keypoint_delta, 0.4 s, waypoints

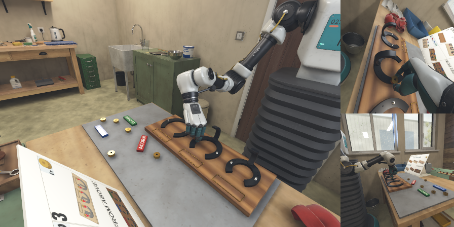R 121 395 511, 0 100 0, 28 0 -96, 7, tips 9 31 124, 15 62 126, 7 45 70, -10 41 61, -21 41 55. Base. Camera 447, 2 50 87, 100 -5 0

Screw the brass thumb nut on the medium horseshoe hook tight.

R501499501498501508503501491t507493501i499505500m500500499r500500499l500500500 B500500500
